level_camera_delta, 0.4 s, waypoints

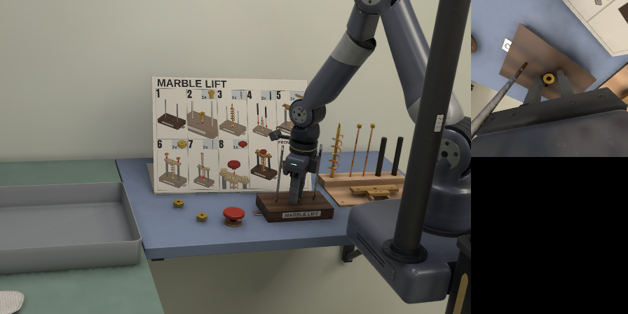R 217 762 1615, -1 100 0, 39 0 92, 32. Base. Camera 805, 3 38 92, 100 -9 0

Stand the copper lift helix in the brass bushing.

R514395522500519500500 B500500500
